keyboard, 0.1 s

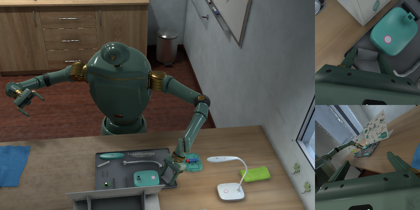R -633 1301 1527, 78 7 -62, -59 40 -70, 110. L 117 1469 1183, -38 87 -33, -65 1 76, 63. Base. Camera 1494, 3 63 77, 100 -5 0

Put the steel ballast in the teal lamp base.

L> x21
